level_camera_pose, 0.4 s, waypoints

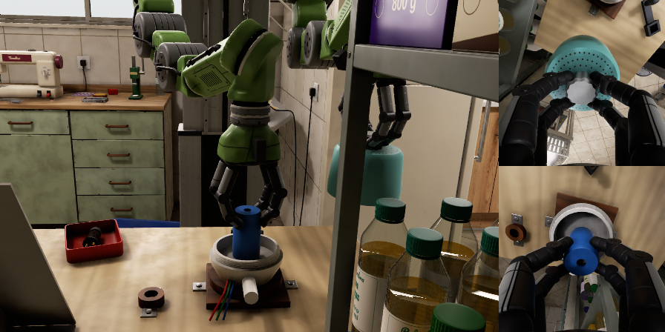R 4 280 681, 0 100 0, 94 0 33, 19, tips 19 -17 145, 18 18 145, -18 20 146, -18 -21 146. L 200 158 728, 0 100 0, -53 0 85, 18, tips 18 16 146, 18 -18 146, -18 -15 146, -18 13 145. Base. Camera 409, 1 28 96, 100 -2 0
R501570420500600500594500533019t500500500i500500500m500500500r500500500 L550539432500600500447500585018t500500500i500500500m500500500r500500500 B500500500

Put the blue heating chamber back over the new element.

R501571420500600500594500533004t498523489i503466482m504462479r504537478 L550539432500600500447500585003t497472484i506539476m506536479r507468481
